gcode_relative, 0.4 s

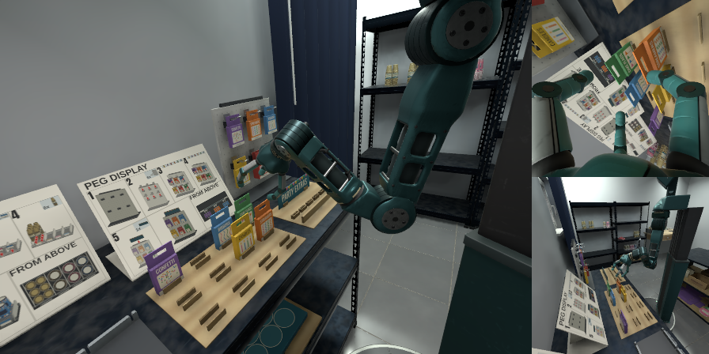R 391 268 183, 54 32 -78, -78 55 -31, 88, tips 0 -53 152, 45 26 152, -46 26 153. Base. Camera -236 462 462, 88 -31 -37, -37 -92 -11

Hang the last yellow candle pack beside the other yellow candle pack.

G91 G1 X-69.5 Y47.9 Z-18.5 A0.0 B0.1 C-0.2 S88.3
